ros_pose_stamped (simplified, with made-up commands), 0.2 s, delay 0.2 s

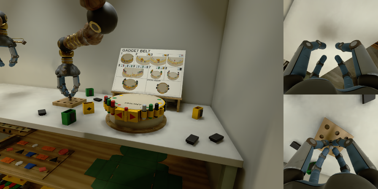R 628 42 66, 0 -1 -100, 28 96 -1, 22, tips 0 -21 179, 21 0 179, 0 21 179, -21 0 179. L 640 520 215, 0 0 -100, 0 -100 0, 50, tips 0 35 179, 34 0 178, 0 -35 179, -35 0 179. Base. Camera -138 -578 303, 95 21 -25, 23 -97 4
right_pose: {position: {x: 0.6281, y: 0.0424, z: 0.0659}, orientation: {x: -0.139, y: -0.990, z: 0.004, w: 0.000}}
right_gripper: {position: 0.0220}
right_thumb: {thumb_x: 0.0000, thumb_y: -0.0209, thumb_z: 0.1787}
right_index: {index_x: 0.0209, index_y: -0.0004, index_z: 0.1791}
right_middle: {middle_x: 0.0001, middle_y: 0.0207, middle_z: 0.1790}
right_ring: {ring_x: -0.0211, ring_y: 0.0002, ring_z: 0.1787}
left_pose: {position: {x: 0.6405, y: 0.5195, z: 0.2154}, orientation: {x: 1.000, y: 0.000, z: -0.001, w: 0.001}}
left_gripper: {position: 0.0496}
left_thumb: {thumb_x: 0.0000, thumb_y: 0.0346, thumb_z: 0.1789}
left_index: {index_x: 0.0344, index_y: 0.0000, index_z: 0.1783}
left_middle: {middle_x: 0.0000, middle_y: -0.0346, middle_z: 0.1787}
left_ring: {ring_x: -0.0348, ring_y: 0.0000, ring_z: 0.1787}
base: {forward: 0.0000, left: 0.0000, turn_left: 0.000}

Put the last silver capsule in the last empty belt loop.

right_pose: {position: {x: 0.6284, y: 0.0424, z: 0.0628}, orientation: {x: -0.139, y: -0.990, z: 0.003, w: -0.001}}
right_gripper: {position: 0.0000}
right_thumb: {thumb_x: 0.0000, thumb_y: -0.0125, thumb_z: 0.1788}
right_index: {index_x: 0.0117, index_y: -0.0004, index_z: 0.1793}
right_middle: {middle_x: 0.0001, middle_y: 0.0140, middle_z: 0.1790}
right_ring: {ring_x: -0.0134, ring_y: 0.0002, ring_z: 0.1788}
left_pose: {position: {x: 0.6405, y: 0.5197, z: 0.2153}, orientation: {x: 1.000, y: 0.000, z: -0.001, w: 0.001}}
left_gripper: {position: 0.0499}
left_index: {index_x: 0.0347, index_y: 0.0000, index_z: 0.1785}
left_middle: {middle_x: 0.0000, middle_y: -0.0349, middle_z: 0.1784}
left_ring: {ring_x: -0.0351, ring_y: 0.0000, ring_z: 0.1785}
base: {forward: 0.0000, left: -0.0001, turn_left: 0.000}
